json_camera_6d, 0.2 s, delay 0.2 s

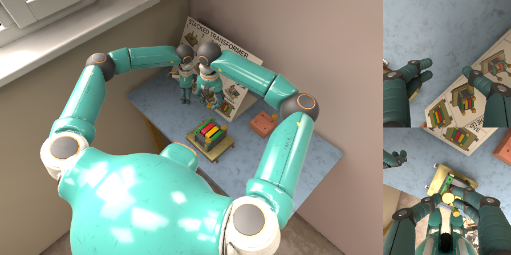R 68 -90 914, 6 54 84, 95 22 -22, 16, tips 0 -17 145, 12 15 146, -12 17 146. L -14 -144 1092, 5 54 84, 20 -83 52, 49, tips 0 34 146, 12 -32 147, -12 -32 147. Base. Camera 916, -6 -54 -84
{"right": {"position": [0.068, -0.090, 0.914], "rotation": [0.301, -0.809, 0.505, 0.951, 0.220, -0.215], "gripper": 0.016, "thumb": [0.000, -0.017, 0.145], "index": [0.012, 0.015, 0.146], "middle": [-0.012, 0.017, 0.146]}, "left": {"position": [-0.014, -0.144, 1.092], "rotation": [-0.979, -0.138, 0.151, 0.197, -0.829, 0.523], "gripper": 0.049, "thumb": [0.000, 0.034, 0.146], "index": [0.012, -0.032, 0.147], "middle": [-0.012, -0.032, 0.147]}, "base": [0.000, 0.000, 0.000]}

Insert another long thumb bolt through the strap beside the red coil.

{"right": {"position": [0.074, -0.083, 0.924], "rotation": [0.301, -0.811, 0.501, 0.951, 0.215, -0.223], "gripper": 0.001, "thumb": [0.000, -0.013, 0.144], "index": [0.012, 0.013, 0.145], "middle": [-0.012, 0.014, 0.146]}, "left": {"position": [-0.014, -0.144, 1.091], "rotation": [-0.978, -0.140, 0.152, 0.200, -0.829, 0.523], "gripper": 0.049, "thumb": [0.000, 0.034, 0.146], "index": [0.012, -0.032, 0.146], "middle": [-0.012, -0.033, 0.147]}, "base": [0.000, 0.000, 0.000]}
